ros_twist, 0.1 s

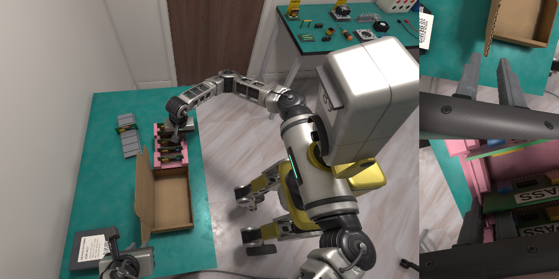R 448 -254 118, -1 -1 -100, 100 4 -1, 14. L 569 164 240, 1 -42 -91, -100 -4 0, 22. Base. Camera 403 219 894, -8 -51 -86, -99 10 4

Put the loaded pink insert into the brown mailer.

right_twist: {linear: {x: -0.007, y: 0.234, z: -0.005}, angular: {x: 0.00, y: 0.00, z: 0.00}}
right_gripper: {position: 0.010}
left_twist: {linear: {x: 0.000, y: 0.000, z: 0.000}, angular: {x: 0.00, y: 0.00, z: 0.00}}
left_gripper: {position: 0.022}
cmd_vel: {linear: {x: 0.000, y: 0.000}, angular: {z: 0.00}}
